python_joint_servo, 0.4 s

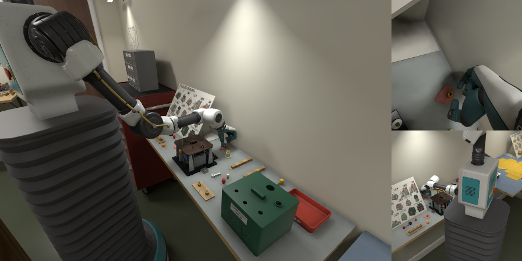R joints 24 11 61 3 -47 -11, 571 -364 822, 2 -24 -97, 100 7 0, 14, tips 17 27 106, 17 67 108, 7 43 74, -10 40 66, -21 39 59. Torso joints 455. Base. Camera -180 -775 1333, 69 57 -44, 63 -78 -3
arm.servo_j([0.422, 0.189, 1.060, 0.047, -0.814, -0.191])
arm.gripper.move(0.014)
arm.move_thumb(0.017, 0.027, 0.106)
arm.move_index(0.017, 0.067, 0.108)
arm.move_middle(0.007, 0.043, 0.074)
arm.move_ring(-0.010, 0.040, 0.066)
arm.move_little(-0.021, 0.039, 0.059)
torso.move(0.455)
base.move(0.000, 0.000, 0.000)

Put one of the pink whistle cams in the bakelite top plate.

arm.servo_j([0.441, 0.178, 0.964, 0.036, -0.734, -0.191])
arm.gripper.move(0.005)
arm.move_thumb(0.018, 0.032, 0.106)
arm.move_index(0.018, 0.060, 0.108)
